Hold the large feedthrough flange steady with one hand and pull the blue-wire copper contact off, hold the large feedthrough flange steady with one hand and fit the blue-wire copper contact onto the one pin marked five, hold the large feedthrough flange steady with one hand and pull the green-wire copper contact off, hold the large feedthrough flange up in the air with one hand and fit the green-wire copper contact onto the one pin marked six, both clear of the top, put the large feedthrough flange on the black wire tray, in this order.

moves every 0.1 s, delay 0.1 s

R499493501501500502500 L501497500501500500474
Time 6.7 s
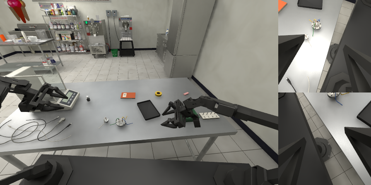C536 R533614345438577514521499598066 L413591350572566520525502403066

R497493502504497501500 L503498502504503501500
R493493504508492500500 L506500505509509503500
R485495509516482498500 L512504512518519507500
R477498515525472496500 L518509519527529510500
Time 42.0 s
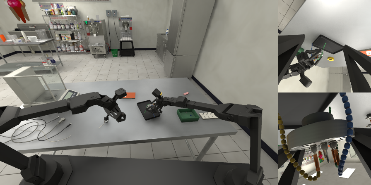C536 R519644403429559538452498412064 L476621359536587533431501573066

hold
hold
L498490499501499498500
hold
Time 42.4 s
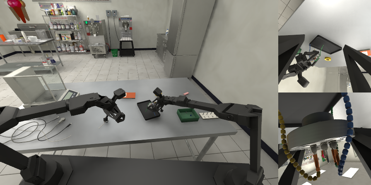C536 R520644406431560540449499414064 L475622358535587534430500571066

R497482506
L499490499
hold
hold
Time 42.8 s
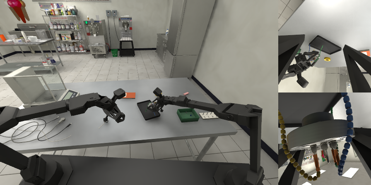C536 R520644406431560540449499414064 L475622358534587534429500570066

hold
R498484509
R499487512503500503500
R501493518
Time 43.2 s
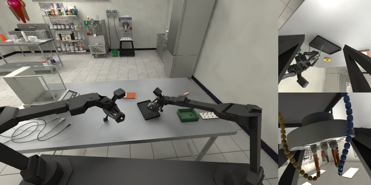C536 R520644406431560540449500414064 L475622358534587534429500570066

R504499524
R505503528502501503500
R504505527
R501509518
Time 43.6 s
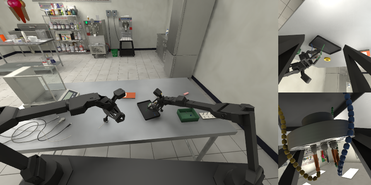C536 R522649412430560540450500414064 L475622358534587534429500570066

R496512507501501502500
R492512499
R491511495501501502500
R492510494
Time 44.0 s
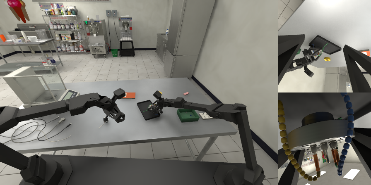C536 R522657414431560540449499414064 L475622358534587534429500570066

R494508496
R496503499
R497498502
R498499502
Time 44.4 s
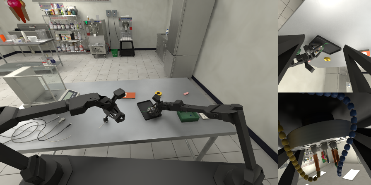C536 R521661412430559540449499414064 L475622358534587534429500570066

R498500502
R499501502
R499501501500500500500
hold
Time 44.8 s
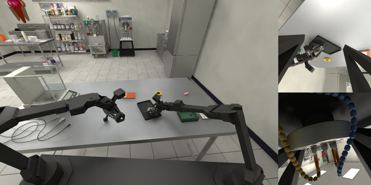C536 R520661412430558541449499414064 L475622358534587534429500570066

hold
R499496502501500500500
R498492502502500501510
R498490502
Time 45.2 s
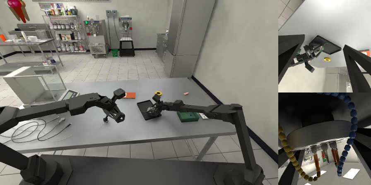C536 R520661412430558541449499414065 L475622358534587534429500570066

R497488502
R496482503502500502500
R494474504503500502500
R493467505504499503500
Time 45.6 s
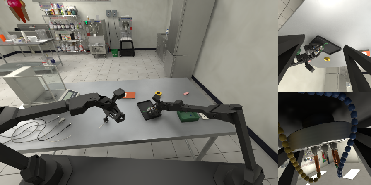C536 R520662412430559541449499414066 L475622358534587534429500570066

R493460505
R499454502504499502500
R507448499503500501500
R516441493502500498500
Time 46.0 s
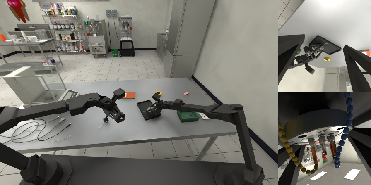C536 R520659412430560540449497414066 L475622358534587534429500570066

R525438488499500492500
R530441482495499484500
R532443480492498477500
R529447483494498475500
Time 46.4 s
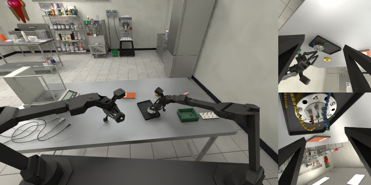C536 R527647407437569535448495415066 L475622358534587534429500570066

R526451488496498477500
R518459493499498484500
R510466497
hold
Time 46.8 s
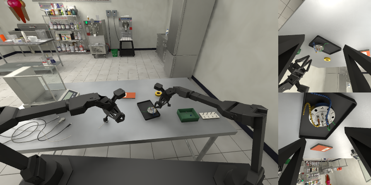C536 R535639403456586526449499414066 L475622358534587534429500570066

R500474501504500501500
hold
hold
hold
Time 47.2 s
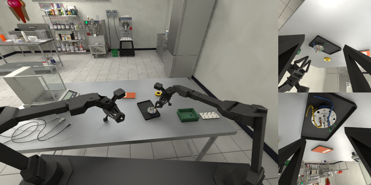C536 R536639403458587525449500414066 L475622358534587534429500570066

hold
hold
hold
hold
